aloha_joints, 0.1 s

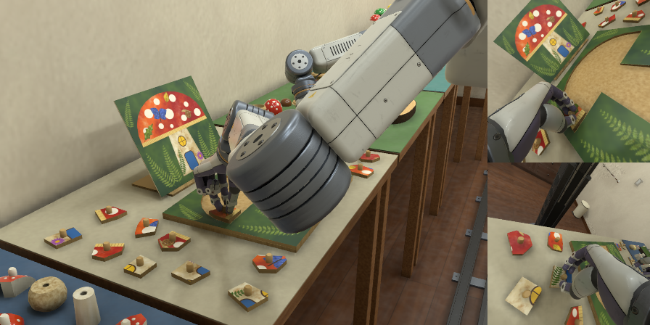R joints 55 37 -79 78 102 -85 -109, 451 -174 32, 0 1 -100, -81 59 1, 21, tips 15 28 125, 24 64 126, 7 65 126, -10 40 66, -22 40 59. L joints 27 52 -59 111 27 -51 42, 482 187 36, 0 -2 -100, -94 34 -1, 4, tips 15 -37 124, 24 -55 125, 6 -57 125, -10 -42 60, -21 -40 55. Torso joints 778. Base. Camera -39 885 483, 52 -76 -38, -83 -56 -2
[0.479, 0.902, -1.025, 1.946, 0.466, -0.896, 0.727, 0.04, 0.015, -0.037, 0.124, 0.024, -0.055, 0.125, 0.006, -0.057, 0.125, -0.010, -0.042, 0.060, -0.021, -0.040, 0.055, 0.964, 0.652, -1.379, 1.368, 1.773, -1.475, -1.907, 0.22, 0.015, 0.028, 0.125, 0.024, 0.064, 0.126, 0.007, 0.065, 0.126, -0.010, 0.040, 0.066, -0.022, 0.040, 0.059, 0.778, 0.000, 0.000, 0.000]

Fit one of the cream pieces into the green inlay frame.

[0.471, 0.908, -1.024, 1.948, 0.461, -0.889, 0.729, 0.00, 0.014, -0.040, 0.123, 0.023, -0.054, 0.125, 0.006, -0.054, 0.124, -0.010, -0.042, 0.060, -0.021, -0.040, 0.056, 0.957, 0.645, -1.380, 1.355, 1.766, -1.468, -1.917, 0.13, 0.015, 0.032, 0.124, 0.024, 0.058, 0.126, 0.007, 0.059, 0.126, -0.010, 0.041, 0.066, -0.021, 0.040, 0.059, 0.778, 0.000, 0.000, 0.000]
